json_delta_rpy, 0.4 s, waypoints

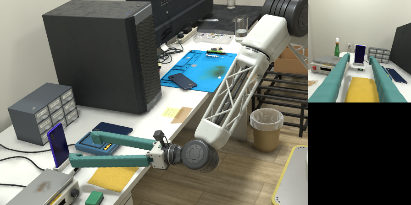R 792 846 128, 99 7 -12, 7 -100 0, 110. Camera -45 1710 922, 47 -74 -48, -87 -48 -11

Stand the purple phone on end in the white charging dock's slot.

{"arm": {"position": {"x": -2.7, "y": 0.1, "z": 1.3}, "rotation": {"roll": 0.1, "pitch": 0.0, "yaw": -0.2}}}
